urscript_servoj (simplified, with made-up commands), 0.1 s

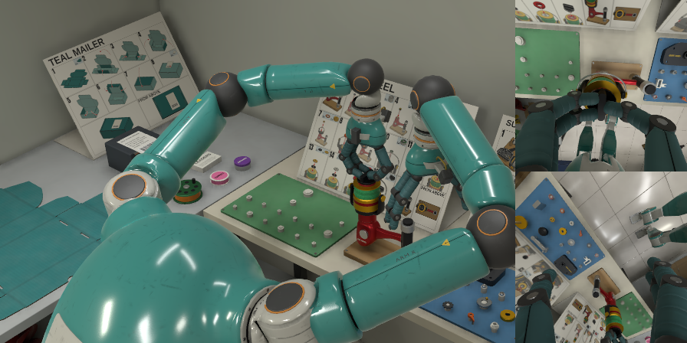R joints 133 67 -69 99 113 -106 -89, 482 -156 255, 1 0 -100, -90 43 0, 126, tips 0 -75 146, 12 74 147, -12 74 147. L joints 130 50 -76 79 -75 99 -22, 563 83 188, 0 1 -100, 14 -99 -1, 4, tips 0 12 129, 12 -10 131, -12 -10 131. Torso joints 356. Base. Camera -537 -1011 1153, 51 69 -52, 77 -63 -8
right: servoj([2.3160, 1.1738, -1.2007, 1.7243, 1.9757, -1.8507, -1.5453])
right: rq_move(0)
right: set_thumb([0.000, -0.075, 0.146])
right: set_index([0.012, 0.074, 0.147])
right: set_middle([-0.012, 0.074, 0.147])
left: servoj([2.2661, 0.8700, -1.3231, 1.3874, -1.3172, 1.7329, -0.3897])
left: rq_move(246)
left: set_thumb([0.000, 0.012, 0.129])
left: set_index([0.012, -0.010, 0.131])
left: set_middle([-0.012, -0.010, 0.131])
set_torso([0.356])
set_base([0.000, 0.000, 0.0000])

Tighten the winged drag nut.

right: servoj([2.3131, 1.1741, -1.2019, 1.7255, 1.9746, -1.8483, -1.5461])
left: servoj([2.2415, 0.8668, -1.2857, 1.3914, -1.3413, 1.7496, -0.8457])
left: rq_move(255)
left: set_thumb([0.000, -0.003, 0.119])
left: set_index([0.012, 0.005, 0.122])
left: set_middle([-0.012, 0.005, 0.122])
set_torso([0.357])
set_base([0.000, 0.000, 0.0001])
